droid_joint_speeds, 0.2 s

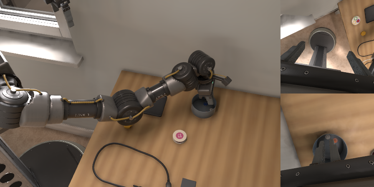R joints 58 17 2 51 -10 -98 48, 718 -477 71, 15 -20 -97, -80 -60 0, 13. L joints 158 -2 -120 102 -37 59 -155, 387 -10 394, 0 0 -100, 0 -100 0, 110. Torso joints 663. Camera 109 -955 1075, 32 54 -78, 80 -59 -8

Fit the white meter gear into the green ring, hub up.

[-0.06, 0.00, -0.06, -0.24, 0.05, 0.30, 0.00, 0.88, 0.00, 0.00, 0.00, 0.00, 0.00, 0.00, 0.00, 0.00, 0.000]
